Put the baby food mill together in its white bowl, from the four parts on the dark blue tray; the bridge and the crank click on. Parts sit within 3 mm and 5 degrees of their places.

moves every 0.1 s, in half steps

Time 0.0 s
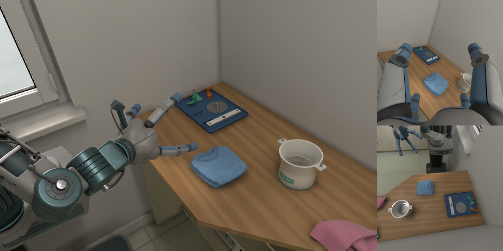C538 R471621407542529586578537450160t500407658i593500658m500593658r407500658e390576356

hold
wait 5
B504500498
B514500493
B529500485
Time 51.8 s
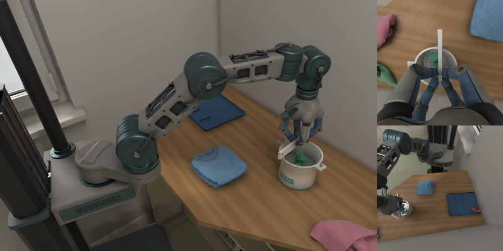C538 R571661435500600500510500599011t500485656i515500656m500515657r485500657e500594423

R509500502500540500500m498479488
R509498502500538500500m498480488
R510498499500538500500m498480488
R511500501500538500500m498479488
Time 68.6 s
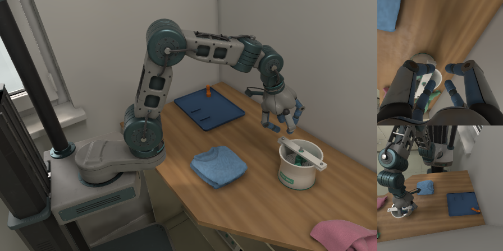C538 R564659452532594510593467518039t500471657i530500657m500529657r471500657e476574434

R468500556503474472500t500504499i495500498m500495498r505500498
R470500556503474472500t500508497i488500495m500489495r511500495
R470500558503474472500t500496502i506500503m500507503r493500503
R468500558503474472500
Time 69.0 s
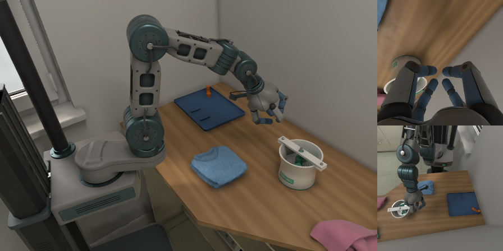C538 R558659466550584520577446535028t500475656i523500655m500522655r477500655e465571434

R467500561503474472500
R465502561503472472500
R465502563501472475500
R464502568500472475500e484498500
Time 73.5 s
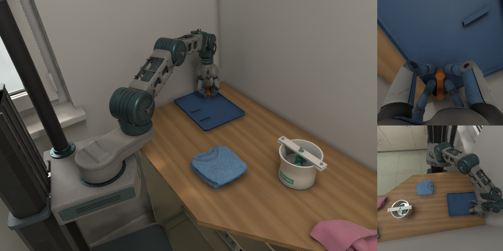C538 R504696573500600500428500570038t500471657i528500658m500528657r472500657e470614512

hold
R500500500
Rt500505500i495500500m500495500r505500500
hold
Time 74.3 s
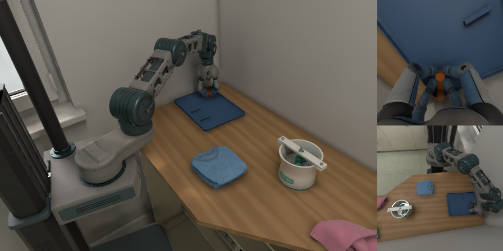C538 R504697573500600500428500570024t500479658i522500658m500522658r478500658e470614512

Rt500505500i495500500m500495500r505500500
Rt500501499i498500499m500498499r502500499
Rt500510495i485500492m500484492r515500492
Rt500518489i472500482m500472482r527500483
Rt500524485i464500475m500464475r535500476
Ri466500476
Rt500522487i467500477
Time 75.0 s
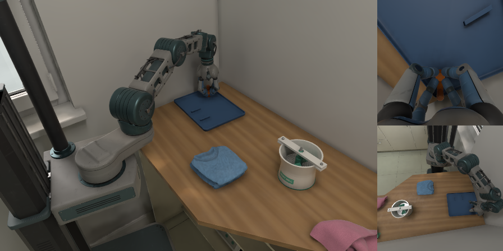C538 R504696573500600500428500570016t500483656i517500657m500518657r482500657e470614512

hold
hold
R500482500
R500460500
R501432496
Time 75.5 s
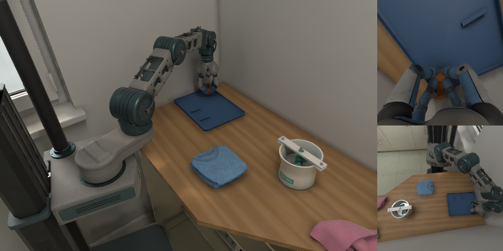C538 R504693573500600500428500570016t500483656i517500657m500518657r482500657e469612512

R503416489500502500500
R511404478500506500500
R516402469500508500500
R524408452500510500500
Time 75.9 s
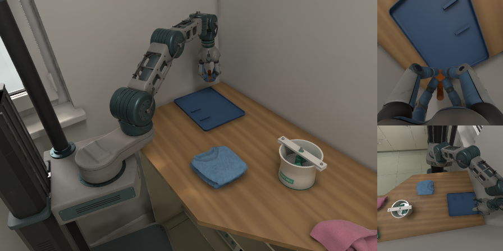C538 R507671568501600501431500573016t500483656i517500657m500518657r482500657e469604507

R529418438498510501500
R537434424498510501500
R542450416499512502500
R546466409499514502500
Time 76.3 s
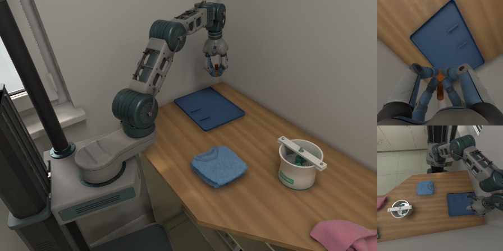C538 R513659554500600500437500577016t500483656i517500657m500518657r482500657e471593496

R549476404498514501500
R548488402500514500500
R548494402500514500500
R548498402498516501500
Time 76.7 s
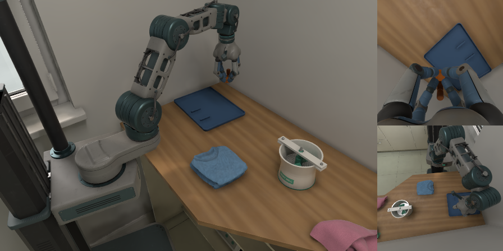C538 R525656531500600500446500584016t500483656i517500657m500518657r482500657e475585481

R548500402498516501500
R548500402498516501500
R550500402500516500500
R549500404500516500500
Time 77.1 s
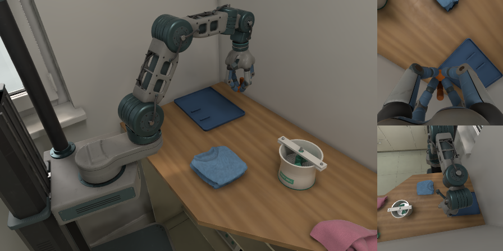C538 R534656513500600500455500589016t500483656i517500657m500518657r482500657e478581469

R548500402498516501500t500521488i467501478r534501476
R548498402498516501500
R548498402500516500500
R548500402500514500500
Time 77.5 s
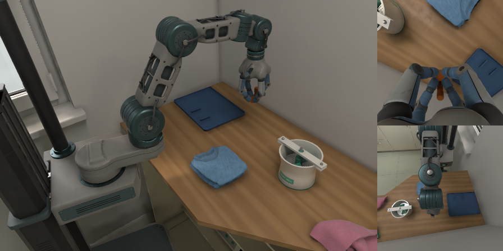C538 R545656490500600500467500594016t500483656i517500657m500518657r482500657e482580459

R548500402498514501500
R549500404498514501500
R549500404499514498500
R548500402499514498500
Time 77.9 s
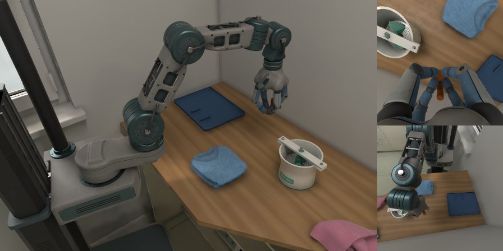C538 R556656470500600499477501597016t500483656i517500657m500518657r482500657e487581449

R548500402499512498500i467501478m499465475r534501476
R550500402500512500500
R548500402500512500500
R549504404500510500500
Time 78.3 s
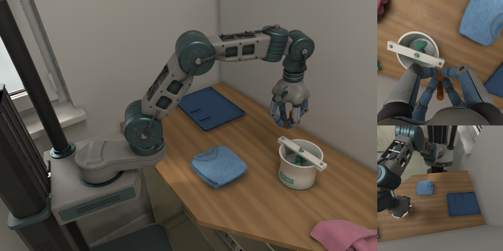C538 R565656451500600499485501599016t500483656i517500657m500518657r482500657e494585440

R546508409499508498500
R539514423499506498500
R528520443
R516522469
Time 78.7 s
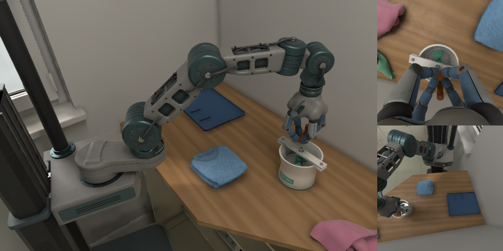C538 R573659434500600499489501599016t500483656i517500657m500518657r482500657e501591432

R507520488
R501512498t500520489i467501478m499464475r535501476
hold
Ri467501478m499464475r535501476
Ri467501478m499464475r535501476
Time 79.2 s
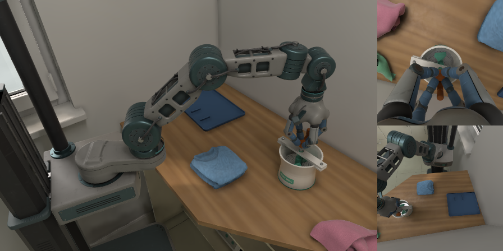C538 R574661433500600499489501599016t500483656i517500657m500518657r482500657e502592431

Ri467501478m499464475r535501476
R500508500502500501500i467501478m499464474r535501475
R498516501505500503500i467501478m499464474r535501475
R499516498i467501478m499464474r535501475
